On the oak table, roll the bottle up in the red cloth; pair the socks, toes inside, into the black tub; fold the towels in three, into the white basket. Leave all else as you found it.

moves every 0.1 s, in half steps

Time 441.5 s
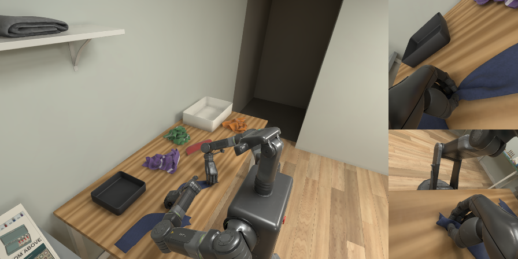C530 R544759531501600497527497404007t516544619i521562623m504568623r487567622l472569609e594674531 L485759478497600502594503466006t517456619i521437624m504433623r487432622l472430609e483709394

Rt499481505i500508502m500503502r500504500l500504500 Lt498519506i500493502m500496502r500496500l500496500
Rt499481504i500509502m500504502r500505500l500505500 Lt499520505i500492502
Rt499483502i500507501 Lt499517503i500492502m500496502
Rt499486502m500503501 Lt500514502i501494501m500497501
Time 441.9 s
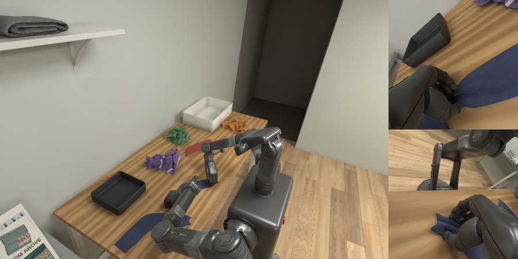C530 R544758531501600497527497404029t515527624i521571625m504571625r487572622l472574609e594674531 L485758478497600502594503466028t515473624i521429626m504429625r487428622l472427609e483709394

Rt499489501 Lt500512501i500498500m500499500
Rt499491501m500501500 Lt500510501i500500499
Lt500508500
Rm500499499 Li500501500
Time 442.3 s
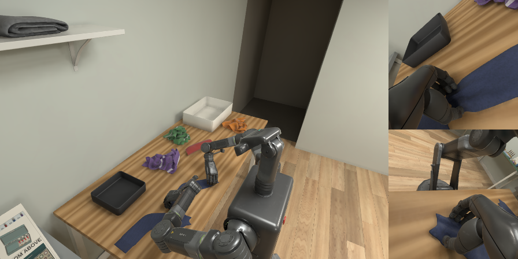C530 R544758531501600497527497404038t515519624i521572625m504572626r487572622l472574609e594674531 L485758478497600502594503466037t514480625i521428625m504428625r487428622l472426609e483709394

Rt501500500r500497500l500497500 Lt501495499i500502500m500501500r500504500l500504500
Rt502517497i500493499m500495499r500495500l500495500 Lt502478495i500509498m500505498r500505500l500505500
Rt503532491i499485497m500492498 Lt504463488i500517495m500509497
Rt505543482i499479493m500488496 Lt505460484i499520494m500511497
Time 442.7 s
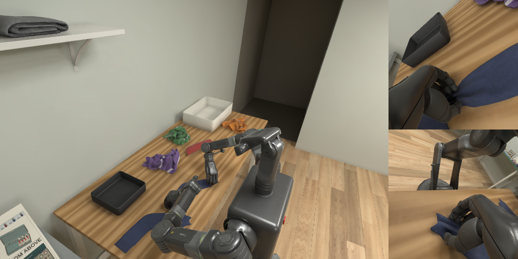C530 R544759531501600498527497404019t516533622i521565624m504568624r487568622l472570609e594674531 L485759478497600501594503466013t516463620i521436623m504433624r487433622l472431610e483709394

Rt503529487i499484495m500490497r500496500l500496500 Lt503478491i499512496r500503500l501503500
Rt501509497i500491498m500494499r500494500l500494500 Lt501494499i500508499m500504500r500505500l501505500
Rt501505499i500492498m500497500r500496500l500495500 Lt501497500i500507499r500503500l500503500
Rt500495503i500497500m500501501r500501500l501500500 Lt500506503i500502500m500499501r500499500l500499500
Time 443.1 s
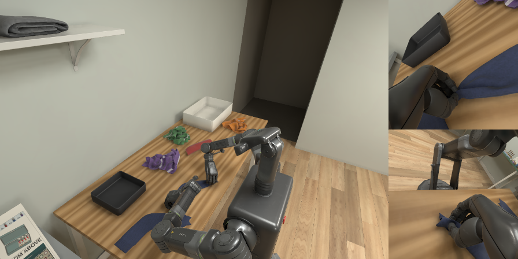C530 R544759531501600497527497404000t517546618i521561624m504562623r487563622l472564609e594674531 L485759478497600502594503466001t517454619i521439624m504438623r487437622l473435610e483709394

Rt499484506i500504501m500505502r500505500l500505500 Lt499516505i500496501m500495502r500496500l500495500
Rt498480506i500506502m500506502r500505500l500506500 Lt498519505i500493501m500494502r500495500
Rt499481505i501508502m500506502 Lt498519504i500492502m500494502
Rt499484502m500505501 Lt499514502i500493501
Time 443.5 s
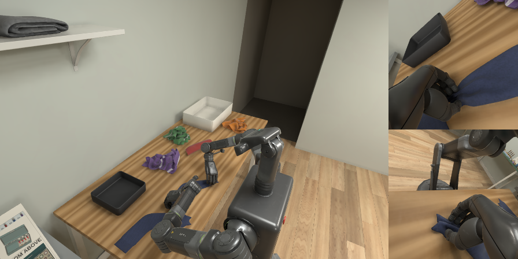C530 R544758531501600497527497404021t515531624i521566626m504567625r487568622l472570609e594674531 L485758478497600502594503466021t515470623i521433625m504433625r487432622l473430610e483709394

Rt499487502i500502500m500502501r500501500 Lt500512502m500497501
Rt499489501 Li501499500
Rt500499500i500497499m500499499r500497500l500498500 Lt501497500i500502500m500501500r500504500l500504500
Rt501512498i500493499m500497499r500494500l500494500 Lt502482496i500509498m500505498r500505500l500505500
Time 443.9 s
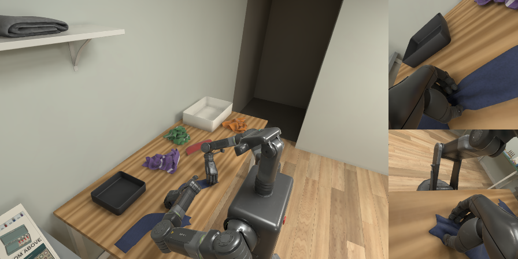C530 R544758531501600497527497404030t515523625i521568625m504569626r487568622l472570609e594674531 L485758478497600502594503466030t514476625i521431625m504431626r487432622l473431610e483709394

Rt502522494i500489497m500495498 Lt503469490i499515496m500509497
Rt503531490i499486496m500493498 Lt504466486i499517494m501510496r500503500
Ri499489496m500493498r500498500l500498500 Lt502482492i500510497m501507498r500503500l500502500
Rt501508498i500495499m500497500r500498500l500498500 Lt501495499i500506499m500503500r500503500l500503500
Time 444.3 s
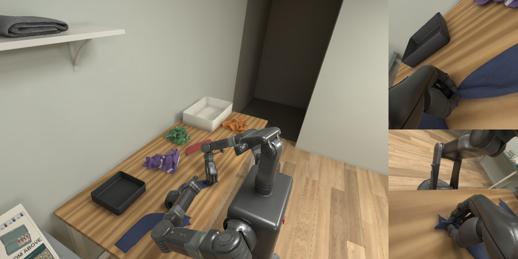C530 R544759531501600497527497404002t516544620i520559623m504562623r487562622l472564609e594674531 L485759478497600501594503466001t516455619i520439623m504439623r487437622l473435610e483709394

Rt501505499r500497500l500497500 Lt501496499i500506499r500503500
Rt501502500i500496499r500497500 Lt500499500i500505499r500503500l500503500
Rt501504499i500494499m500498500r500497500l500497500 Lt500496499i500506499m500504500r500503500l500503500
Rt500502500i500495499 Lt500498500i500505499m500503500
Rt501509496i500491497m500497499r500498500 Lt501489496i499509497m500505499
Rt502514494i499489496m500495498r500498500l501498500 Lt502485494i499511496m500506498r500502500l500502500
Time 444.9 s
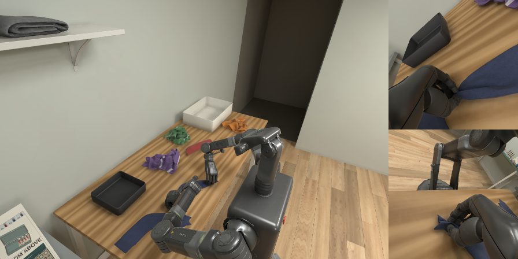C530 R544759531501600497527497404002t516543621i521559624m504560624r487558622l472560609e594674531 L485759478497600502594503466000t516456621i521440624m504441624r487442622l472440610e483709394

Rt503523488i499484494m500493498 Lt503477488i499517494m501509497
Rt504526485i499482492m500492497 Lt503476487
Rt504529483i499479491m501491497r500499500l500499500 Lt504472483i499521491m501510495r500502500l500502500
Rt504530482i498478490m501491496r500499500l500499500 Lt504471482i499522490m500511495r500502500
Rr500498500 Lt505470482i500523490l500502500
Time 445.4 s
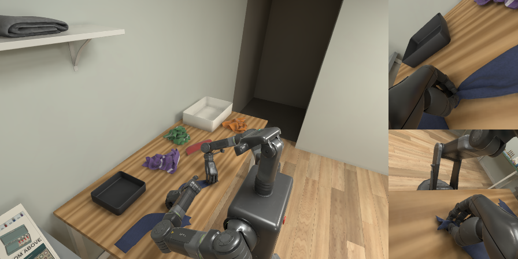C530 R544759531501600497527497404000t516547620i525558625m504558624r487556622l473558609e594674531 L485759478497600502594503466000t515455621i518440625m504443624r487445622l472443610e483709394

Rm500491496r500498500l500498500
Rt504528482i494478490m500490496r500498500 Lt505469481m501511495r500501500l500501500
Ri494477490 Li498524490r500502500l500502500
Rt504529482l500499500
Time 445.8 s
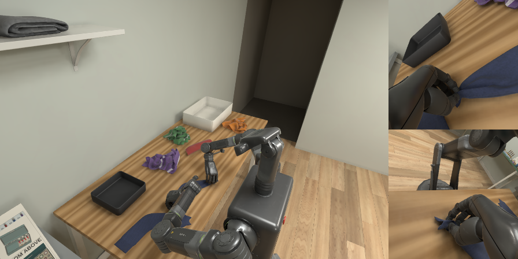C530 R544759531501600497527497404000t516547620i525558625m503557624r487554622l473556609e594674531 L485758478497600502594503466000t517454621i522440625m503446623r487446622l472444610e483709394

Rr500499500l500499500 Li498525489m501509496
Ri495477490m501490496 Lt505470481
Ri495476489r500498500l500499500
Rt505530482l500499500 Lt504470481i500527488m502509496r500501500
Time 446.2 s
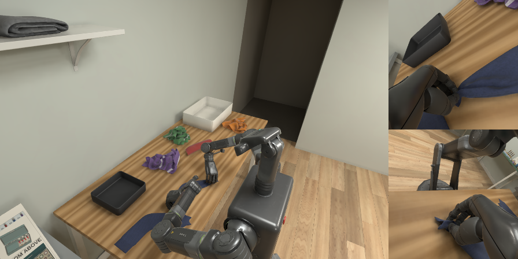C530 R544758531501600497527497404000t515547620i524558625m503556624r487553622l472555609e594674531 L485758478497600502594504466000t518453621i520439626m503447623r488447622l472446610e483709394

R498496500t505530481 L498498500l500501500
R494486504i496475489m502490495l500499500 L496488506t503469481
R490474510t505531480m502489495r500499500l500499500 L492476510m500509496e496480514
R486462514t506531481i496474488 L488462514e488464520
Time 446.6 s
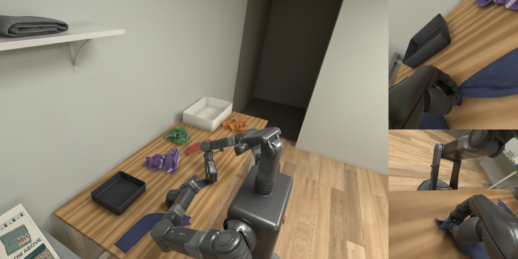C530 R543757532501600497527497404000t515548620i522559626m504557624r487552622l472554609e594673531 L484757479497600501594503466000t519453621i522439626m505447624r488448622l472447610e482708395

R486454516 L484456516t502469480i497528488r500501500l500501500e484454522
R484450514m501488495l500499500 L484452518m501508496e486454522
R484448516i497473487 L484450516t502469480e486450522
R482448514t505531480r500499500 L482448514i497529487m501508496r500501500e486450520
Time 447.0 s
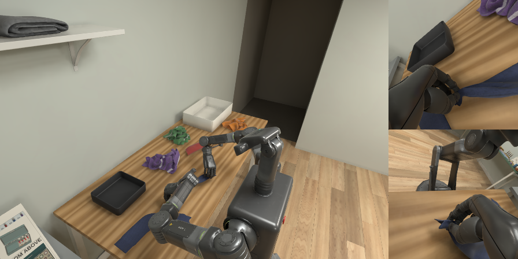C530 R540748536501600497527497404000t515548621i523559626m504557625r487551622l472553609e593671531 L481748483497600502594503466000t519452621i523439627m504449623r488449622l472448610e479699398

R480448512 L480446510l501501500
R478444506 L478442506e488460510
R474438503 L476438501t503468480e482448504
R470434497 L472434495e478442500
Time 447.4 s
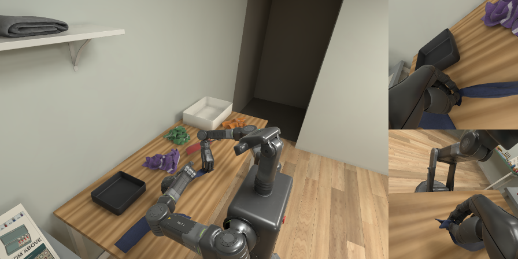C530 R536738538501600497527497404000t515548621i522559626m504557625r487551622l472552609e590668531 L477738485497600501594503466000t518452621i521438627m504450623r488450622l473448610e476690400

R466434491 L468434489e480458494
R464436487 L466436485e484476488
R464444483 L464444483t503469479r500501500
R466456479 L464456481
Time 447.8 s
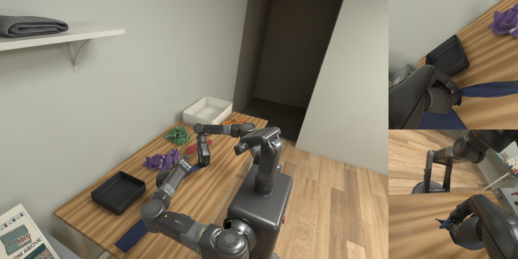C530 R529726536501600497527497404000t515548621i522559626m504557625r487551622l472552609e586664531 L471726483497600502594503466000t518452621i521438627m503449624r488450622l473449610e472684397

R469472475 L461472477
R467484469 L459484475
R465492461500502502500e480490496 L453492471500502500500
R461496451500504502500 L449496465500504500500
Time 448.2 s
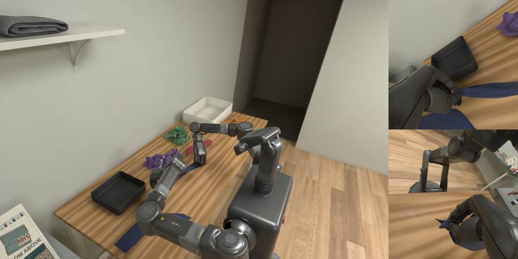C530 R522723531501600497527497404000t515548621i522559626m504557625r487551622l472552609e582662530 L463723479497600501594503466000t518452621i521438627m503449624r488451622l473449610e469682392

R459496441500506500500 L443496459500506500500
R454496433500508500500 L439498451500508500500
R450496427500510500500 L435498447500508500500e473494439
R448496423500510500500 L433498443500508500500e475492435
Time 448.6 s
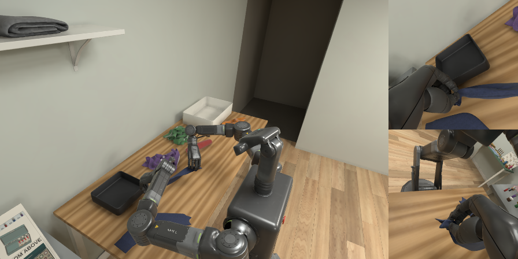C530 R514722519501600497522497402000t515548621i522559626m504557625r487551622l472552609e577662530 L451723471498600501592503462000t518452621i521438627m503449624r488451622l473449610e464682382

R446496419500510500500 L433496441500510502500e476492433
R448498417500510502500 L433496439500512500500
R448498415500512502500e460498489 L433498437500512500500
R448498415500512502500e458496487 L433498439500510500500
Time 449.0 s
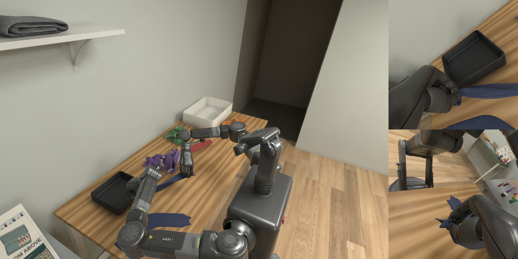C530 R503722504501600497515497401000t515548621i522559626m504557625r487551622l472552609e570662528 L438722460497600501589503455000t519452621i521438627m503449624r488451622l473449610e459681368

R450496419500512500500e458496485 L437498441500510500500
R452498423500510500500e456500483 L437498443500510500500
R454496427500510502500e458500483 L441496447502510500500
R458498433500510502500e462496483 L447498451502510500500
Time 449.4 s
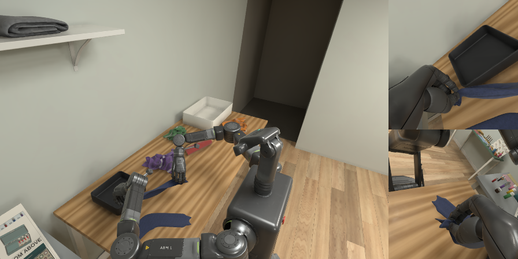C530 R493722489501600498508498400000t515548621i522559626m504557625r487551622l472552609e562661525 L425722450498600502586503449000t519452621i521438627m504449624r488451622l473449610e458680357

R465498441498508502500 L453498457500508500500
R469496451500506500500 L461496463500506500500
R477496463500504500500 L471496473500504502500
R490498480
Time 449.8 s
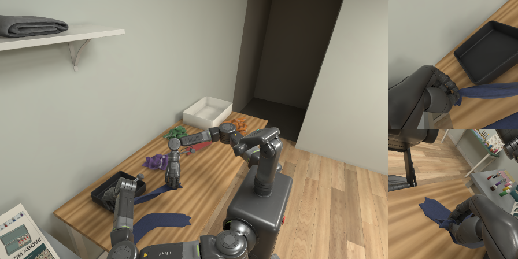C530 R487722479501600497504497400000t515548621i522559626m504557625r487551622l472552609e555661522 L417722443498600502584503445000t519451621i521438627m504449624r488451622l473449610e458680351

R500498494500502502500
L502498500
hold
R502498500 L502498500
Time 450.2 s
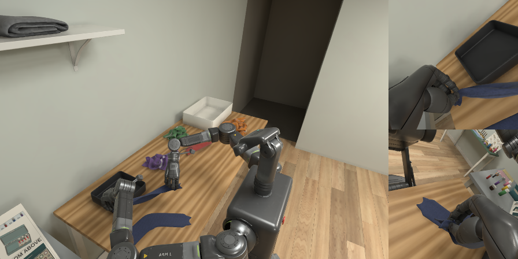C530 R486722479500600497503497400000t515548621i522559626m504557625r487551622l472552609e555661522 L416722442497600502583504445000t519451621i521438627m504449624r488451622l473449610e458680350

hold
hold
R502500500
hold
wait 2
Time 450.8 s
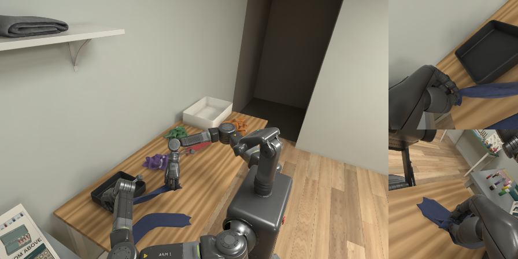C530 R486722479500600497503497400000t515548621i522559626m504557625r487551622l472552609e555661522 L416722442497600502583504445000t519451621i521438627m504449624r488451622l473449610e458680350

R504508498 L504508498
R504520494 L504520496
R506532492 L506532494
R506534490 L506534492
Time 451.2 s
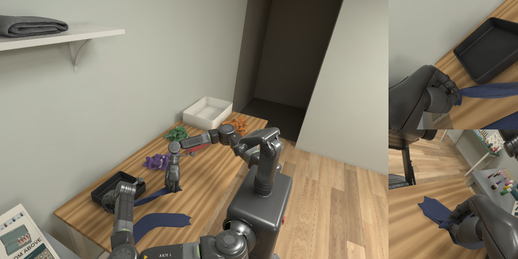C530 R487727478500600497503497400000t515548621i522559626m504557625r487551622l472552609e555663522 L417727442497600502583503445000t519451621i521438627m504449624r488451622l473449610e458682350

R508534488e496512498 L508534488
R510532484 L510530484
R512530480 L514530478
R513530476 L513530474
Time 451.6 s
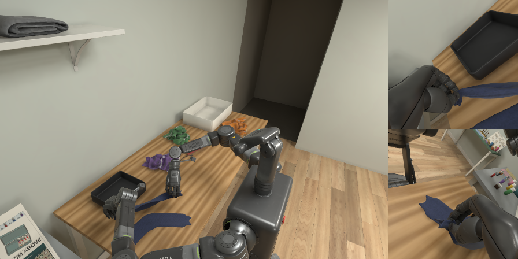C530 R488733475500600497503497400000t515548621i522559626m504557625r487551622l472552609e555665522 L419733438497600502583504445000t519451621i521438627m504449624r488451622l473449610e459685347

R515528474 L515530472
R517528472 L515528472
R519528470 L517530470e505506470
R519530468 L519530470
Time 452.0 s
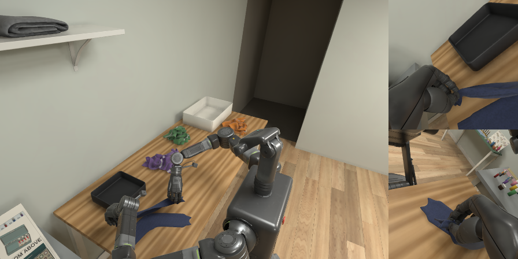C530 R491739470500600498503498400000t515548621i522559626m504557625r487551622l472552609e555668522 L421739433497600502583504445000t519451621i521438627m504449624r488451622l473449610e460687341

R517530470e498510498 L517528470
R515528472e494508496 L517528472500500498500
R515526474e494510496 L515528472
R515528474e494512496 L515530474
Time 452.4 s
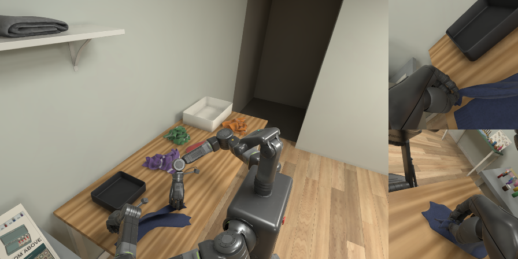C530 R494745464500600498503498400000t515548621i522559626m504557625r487551622l472552609e555670521 L424745427498600502583503445000t519451621i521438627m504450624r488451622l473449610e462689336

R515530474 L515530474
R515532474 L515530476
R515532474 L515530474
R515528476 L515528476
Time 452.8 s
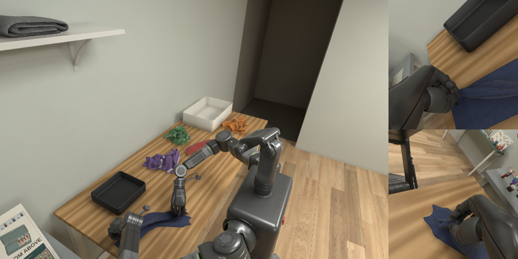C530 R497751459500600497503497400000t515548621i522559626m504557625r487551622l472552609e554673520 L427751423498600502583503445000t519451621i521438627m504450624r488451622l473449610e464691331

R514528478 L513528476
R514526480 L512526478
R512522482 L512522482
R510516486 L510516486
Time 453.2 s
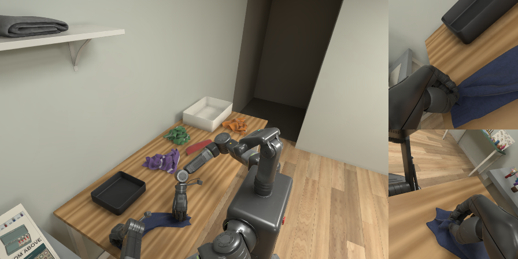C530 R499756455500600497503497400000t515548621i522559626m504557625r487551622l472552609e553676520 L429756419498600502583503445000t519451621i521438627m504449624r488451622l473449610e465693328

R506508490 L508508490
R504502496
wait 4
Rt505528483i498475489m500489495 Lt502473483i499528488m501507496r500499500l500499500
Rt503513494i498484494m500494497r500504500l500504500 Lt499487493i500519493m501501499r500496500l499496500
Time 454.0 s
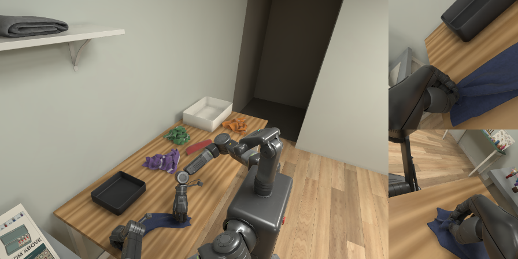C530 R499757455500600497503497400000t515548621i521559626m504557625r487551622l472552609e553677519 L429757418498600502583503445000t519451621i521438627m504449624r488451622l473448610e466694327

Rt501492502i499497498m500501499r500508500l501506500 Lt497508501i500506497m501493501r500489500l499490500
R504498498t501488504i500499499m501501500l499507500 L502498498t496513503i500505498r500492500l500495500
Rt501480504i500504499m501507500r500510500l500510500 Lt495520503i499499498m500487501r500490500l500492500
Rt500486503i500502500m500503501r500504500l500505500 L502498498500502502500t496514503i500499500m500494501r500497500l500496500
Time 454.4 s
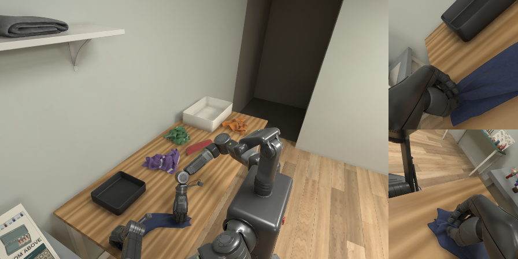C530 R499757454500600497503497400007t515537624i521559625m504559625r487559622l472560609e553677519 L429757418498600502583503445006t516463623i521442625m504442624r488441622l472441610e466694326

Rt500488500i500507500m500507500r500507500l500508500 L502498498t498512501i500493500m500492501r500493500l500493500
R502498500498500500500t500499500i500501500m500501500r500501500l500502500 Lt500503500i500496500m500498500r500497500
Rt500497499i500506500m500506500r500507500l500507500 L502496498t501506500i500491500m500493500r500492500l501491500
Rt500496500i500506500m500506500r500506500l501506500 Lt501504500r500494500l500493500
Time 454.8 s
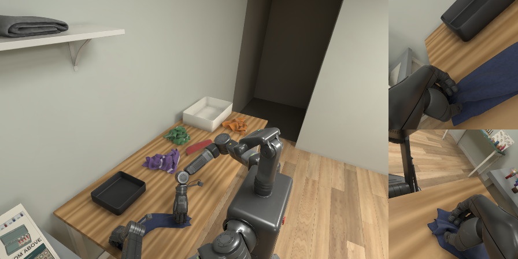C530 R499757454500600497503497400021t515528625i521564625m504564625r487564622l472567609e553677519 L429757417497600502583504444022t514472624i521435625m504435625r487435622l472433610e466694326

hold
Rt500497500l500503500
hold
Rt500499500i500502500m500502500r500502500l500502500 Lt500503500i500498500m500497500r500497500l500497500
Rt500497500i500503500m500503500r500504500l500503500 Lt500504500i500497500m500496500r500496500l500496500
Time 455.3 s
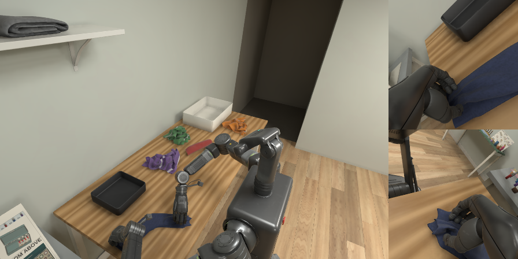C530 R499757454500600497503497400032t515524624i521570625m504570625r487570622l472573609e553677519 L429757417497600502583504444031t515476624i521430625m504430625r487430622l472428610e466694326

R504496500t500498500i500502500m500502500r500502500l500502500 L502498498t500503500m500497500r500497500l500497500
Rt500494500i500505500m500505500r500505500l500505500 Lt500505500i500495500m500496500r500496500l500496500
Rt500498500i500502500m500502500r500502500l500502500 L502496498t500503500i500497500m500498500r500498500l500498500
R502498498t500493500i500506500m500506500r500507499l500506500 L502496498t500506500i500494500m500494500r500494500l500494500
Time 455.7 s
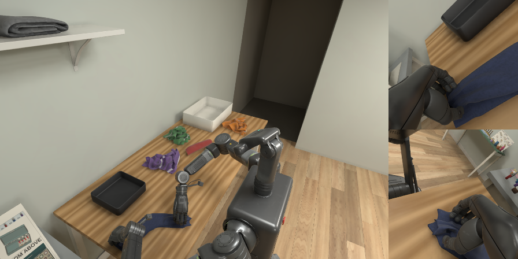C530 R500757454500600497503497400041t515519625i521575625m504575625r487575622l472577609e553677520 L429757417497600502583504444041t515481624i521425625m504425625r487425622l472423610e466693326

Rt500498500i500501500m500501500r500502499l500502500 Lt500502500i500498500m500498500r500498500l500498500
Rt500493500i500507500m500506500r500506500l500507500 Lt500507500i500494500m500493500r500493500l500493500
Rm500505500r500505500 L502498498
hold
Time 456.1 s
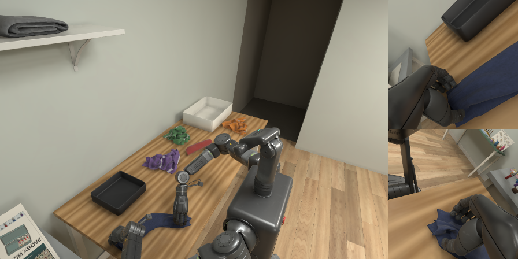C530 R500757454500600497503497400052t515514625i521580625m504580625r487581622l472584610e553677520 L429757417497600502583504444052t515487624i521419625m504419625r487419622l472416610e466693325

hold
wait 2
R502500500 L502500500
R502504500 L502502500
R502506500 L502506500
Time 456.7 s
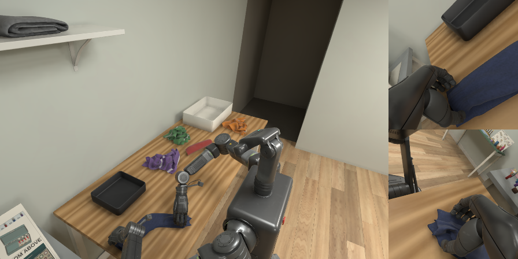C530 R500757454500600497503497400055t515512625i521582625m504582625r487583621l472585610e553677519 L429757416497600502583504444055t515488624i521418625m504418625r487417622l472415610e466694325

R502506500 L502506500
R502506500 L502506500
R502506500e496498498 L502508500t501500500
R502506500
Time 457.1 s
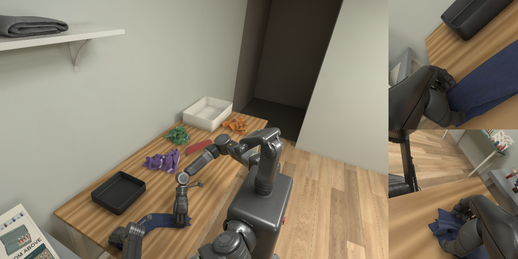C530 R500758454500600497503497400055t515512624i521582625m504582625r487583621l472585610e553678519 L429758417497600502583504444056t514489624i521418625m504418625r487417622l472415610e466694326

Rt501499500
L502508498
hold
hold
Rt500504500i500498500m500499500r500495500l500495500 Lt501497500i500501500m500501500r500505500l501504500
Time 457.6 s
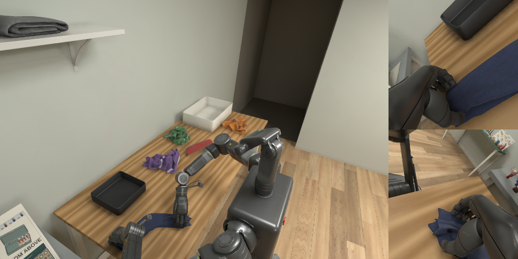C530 R499758454500600497503497400056t515512624i521582625m504582625r487583621l472585610e552677519 L429758417497600502583503444056t514489624i521418625m504418625r487417622l472415610e466694326

Rt501512499i500494499m500497499r500494500l500494500 Lt502490500i500505500m500503500r500506500l501506500
Rt501520497i500490499m500495499 Lt501496500i500502500m500501500r500504500l500503499
Rt501520497i500491499m500494499r500496500l500497500 Lt502488500i500506500m500503500r500503500l500504499
Rt501517497i500491499m500493499r500495500l500496500 Lt501498500i500501500m500501500r500501500l500501500
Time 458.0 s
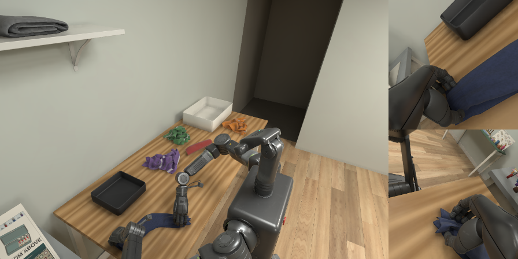C530 R500759454500600497503497400030t516530622i521573624m504577624r487576621l472578610e552677519 L430758417498600502583503444048t514484624i521423625m504420625r487423622l473421609e466694326

Rt500506500m500494500r500493500l500494500 Lt502489500i500505500m500503500r500503500l500503500
Rt500497501i500498500r500493500l500493500 Lt502482497i500509499m500506499r500504500l500504500
Rt499488503i500503501m500499501r500494500l500494500 Lt502485498i500507499m500505499
Rt499489502i500503501m500499501r500496500l500495500 Lt501492499m500504500r500505500l500505500
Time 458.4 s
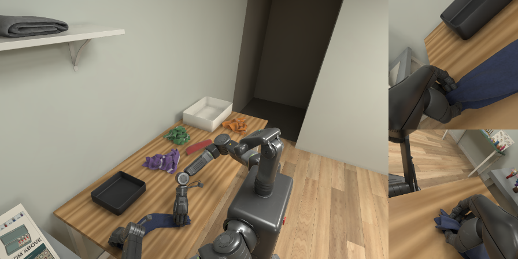C530 R500759454500600496503496400027t516530623i521570624m504572625r487568621l472570610e552678519 L429758417497600502583503444027t516470622i521430624m504425624r487427622l473425609e466694326

Rt499492502i500502501 L502504500i500502500m500503500r500506500l500505500
Lt500503501i500500501
Lt500504501r500504500l500503500
Rt500496501i500501500m500501500l501501500 Lt500505501r500501500l500501500
Rt500493501i500503500m500502500r500504500l500505500 Lt500507501i500497500m500498500r500496500l500497500
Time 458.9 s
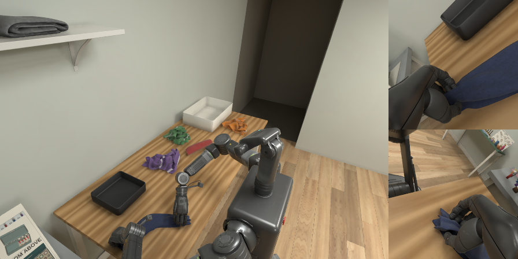C530 R500758454500600497503497400030t515527623i521571625m504572625r487567621l472569610e552677519 L429758417497600502583504444027t515471623i521430625m504428625r487433622l472430609e466694326

Rt500491501i500504500m500504500r500508500l500509500 Lt500510502i500494500m500497501r500492500l500493500
Rt500491501i500504500m500504500r500509500l500509500 Lt500511502i500494500m500496501r500491500l500492500
Rt500490501 Lt500512502l500494500
Rt500491501 Lt500512501i500498500
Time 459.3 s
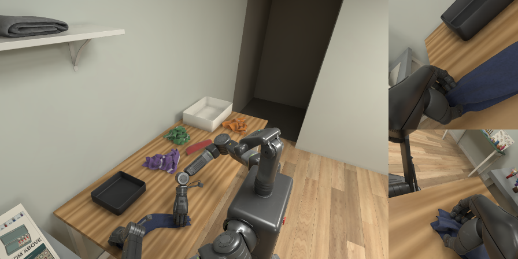C530 R500758454500600497503497400040t515522624i521576625m504576625r487576622l472578610e552677519 L429758417497600502583504444038t515477624i521424625m504424626r487423622l472422609e466694326

Rt500491501 Lt500511501
Rt500492501 Lt500510501
Rt500501500i500499500r500496500l500496500 Lt501500501i500501500m500501500r500505500l500505500
Rt500510499i500496500m500498500r500495500l500495500 Lt501491499i500504499m500503499r500506500l500506500
